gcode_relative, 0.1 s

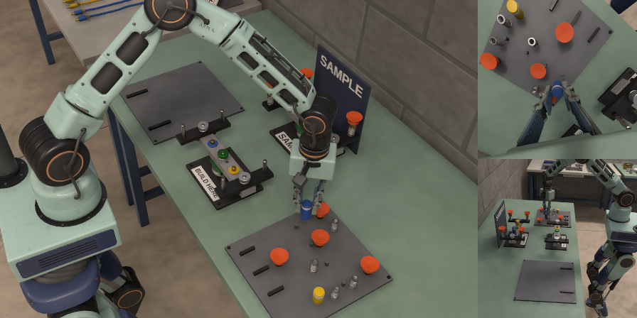R 524 -165 945, 0 0 -100, -82 58 0, 23. Base. Camera 32 -833 1935, 30 63 -72, 90 -43 0

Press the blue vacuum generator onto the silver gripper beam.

G91 G1 X-3.8 Y11.4 Z22.0 A0.0 B-0.1 C0.2 S19.2
